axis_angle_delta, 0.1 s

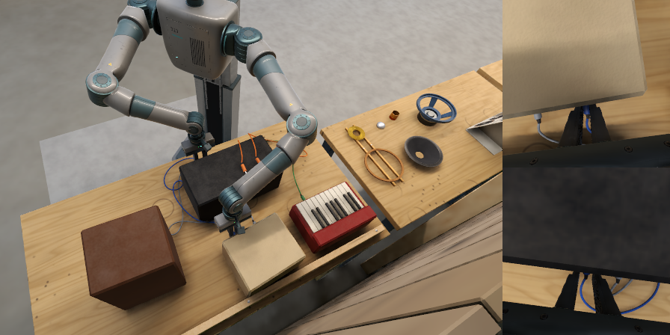R 435 194 50, 8 9 -99, 78 -63 1, 25. L 668 459 50, 7 9 -99, 79 -61 0, 13. Base. Camera 1040 596 1168, -52 -15 -84, -38 92 8

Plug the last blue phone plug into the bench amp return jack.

right position: 0.6 0.8 0.1; rotation: 0.84 -0.55 -0.02 0.8
left position: 0.3 0.9 0.0; rotation: 0.87 -0.46 -0.16 1.5; gripper: 0.0
base: 0.0 0.0 0.0
